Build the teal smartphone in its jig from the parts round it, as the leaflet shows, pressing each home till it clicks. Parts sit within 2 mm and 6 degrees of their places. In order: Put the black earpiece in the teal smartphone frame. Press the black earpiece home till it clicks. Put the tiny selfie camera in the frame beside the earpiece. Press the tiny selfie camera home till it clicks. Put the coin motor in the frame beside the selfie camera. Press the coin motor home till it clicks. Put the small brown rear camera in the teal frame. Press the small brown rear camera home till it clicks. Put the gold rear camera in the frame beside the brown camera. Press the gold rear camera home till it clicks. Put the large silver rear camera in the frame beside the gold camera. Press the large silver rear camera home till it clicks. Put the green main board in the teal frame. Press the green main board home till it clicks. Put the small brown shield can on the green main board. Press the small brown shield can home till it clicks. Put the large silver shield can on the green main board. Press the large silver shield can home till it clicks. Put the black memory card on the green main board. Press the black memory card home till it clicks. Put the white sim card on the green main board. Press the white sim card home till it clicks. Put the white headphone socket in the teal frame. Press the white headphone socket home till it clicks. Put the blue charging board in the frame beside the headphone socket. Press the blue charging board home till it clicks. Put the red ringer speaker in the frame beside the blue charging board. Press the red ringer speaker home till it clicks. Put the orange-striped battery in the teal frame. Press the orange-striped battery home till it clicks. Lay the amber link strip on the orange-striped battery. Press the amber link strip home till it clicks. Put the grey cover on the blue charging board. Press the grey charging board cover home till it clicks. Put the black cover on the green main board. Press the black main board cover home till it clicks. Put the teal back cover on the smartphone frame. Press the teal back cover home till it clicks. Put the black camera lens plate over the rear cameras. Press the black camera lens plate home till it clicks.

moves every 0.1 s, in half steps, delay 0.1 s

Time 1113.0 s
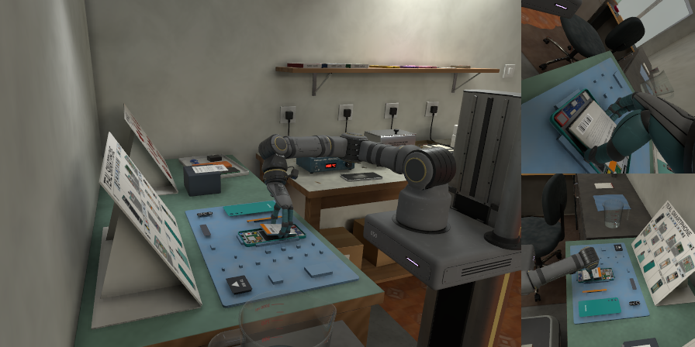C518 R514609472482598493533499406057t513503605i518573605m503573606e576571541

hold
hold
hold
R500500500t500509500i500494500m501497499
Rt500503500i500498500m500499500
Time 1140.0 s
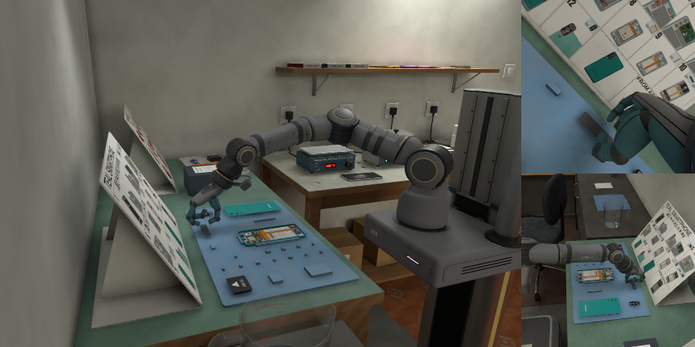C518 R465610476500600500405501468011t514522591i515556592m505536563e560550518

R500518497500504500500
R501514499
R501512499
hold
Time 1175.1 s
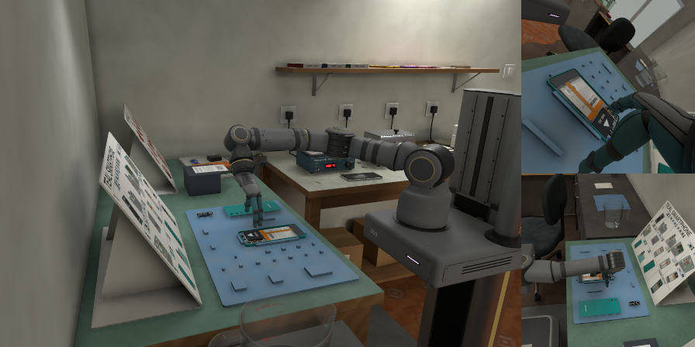C518 R497604482499600498532498405080t513491603i518589604m503589605e561564526

R495508641503500500500e504502507
R496516632e497508500
R497522602
R499522566
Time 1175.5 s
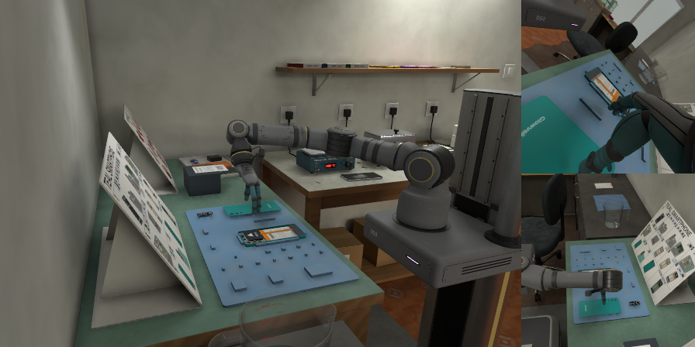C518 R496605505499600499532499405080t513490603i518589604m503589605e562564528

R500514534
hold
R499502504
hold
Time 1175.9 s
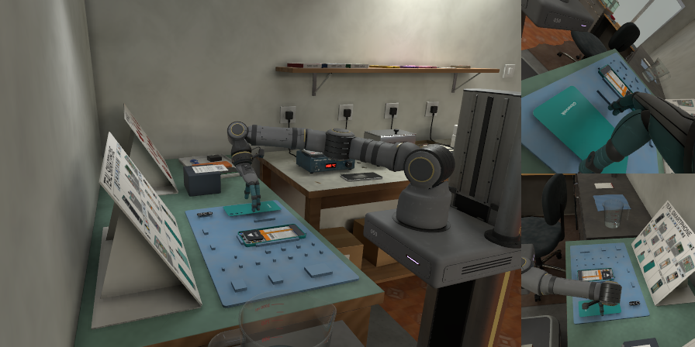C518 R496607513500600499532499405080t513490603i518589604m503589605e562566527

R499500499501500499500
hold
hold
hold
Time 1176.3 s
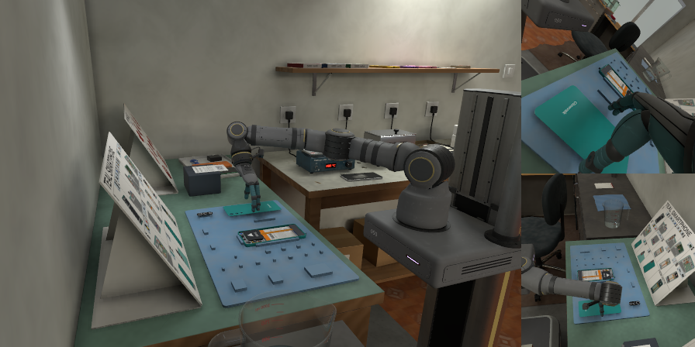C518 R496607513500600500532500405080t513490603i518589604m503589605e561566527

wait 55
R504508501
R507516504
R507522504
R504522501
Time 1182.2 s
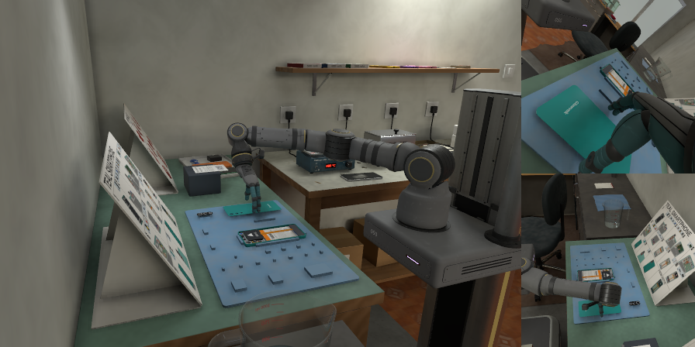C518 R496609513500600500532500405080t513490603i518589604m503589605e562566527

R501518501
R500514500
hold
hold
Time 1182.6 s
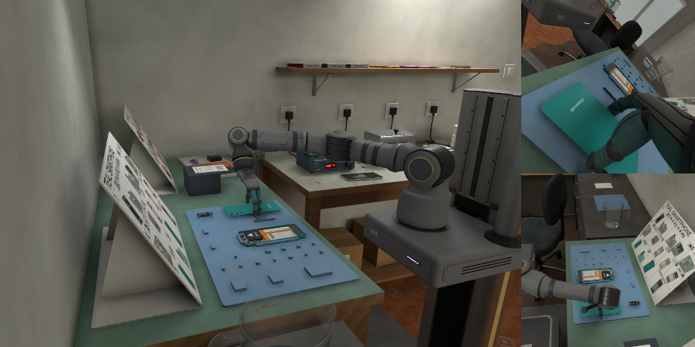C518 R497612514500600500532500405080t513490603i518589604m503589605e562567528

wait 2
Rt500503501i500497501m500498500
Rt500507501i500492501m500494500
Rt500507501
Rm500494500
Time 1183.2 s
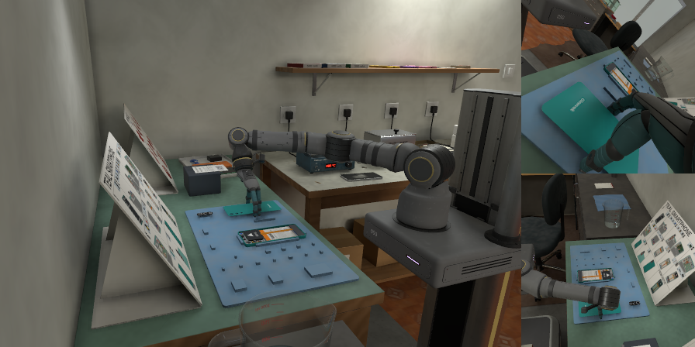C518 R497612514500600499532499405078t513494604i517583605m503588605e562567528

Rt500503501i501500500m500498501
Rt500507501i500497501m500497501
hold
R499500499i499495501
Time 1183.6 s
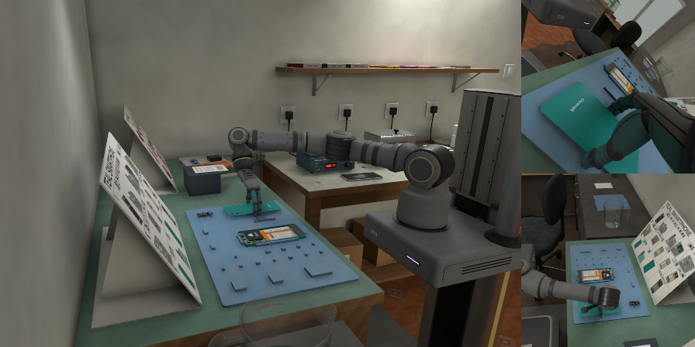C518 R497612514500600499532499405074t513497605i518583605m503586605e562567528

R499498499m500496501
R500494500i500494501
R500492500
R500490500
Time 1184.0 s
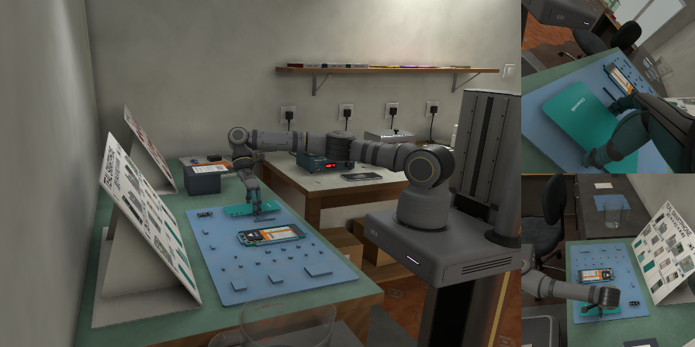C518 R497611514500600500532500405072t513498604i518583605m503584606e562567528

R500488500m500500499
R499486499
R500484500
R499486499
